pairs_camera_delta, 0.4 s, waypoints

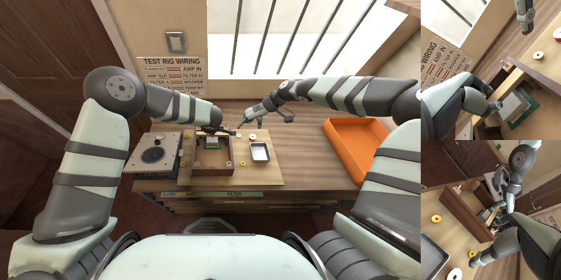R 169 -57 611, 0 56 83, -100 0 0, 54, tips 12 -6 105, 12 85 105, 6 37 62, -8 34 55. L 11 -32 668, -1 58 82, 0 82 -58, 7, tips 12 -25 104, 13 -52 105, 6 -37 57, -8 -34 51. Base. Head 0 55. Camera 637, 0 -57 -82

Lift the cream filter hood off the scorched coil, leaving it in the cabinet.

R: position x=-9 y=+0 z=+1 grip=-1 thumb thumb_x=+0 thumb_y=+1 thumb_z=+0 middle middle_x=+0 middle_y=+0 middle_z=-1 ring ring_x=+0 ring_y=+0 ring_z=+0 | L: position x=-17 y=-60 z=-31 rotation rx=+0.0 ry=-0.2 rz=-0.2 grip=-7 thumb thumb_x=+2 thumb_y=-17 thumb_z=-6 index index_x=+2 index_y=+16 index_z=-6 middle middle_x=+0 middle_y=+0 middle_z=-2 ring ring_x=+0 ring_y=+0 ring_z=-2 | base forward=+0 left=+0 turn_left=+0.0
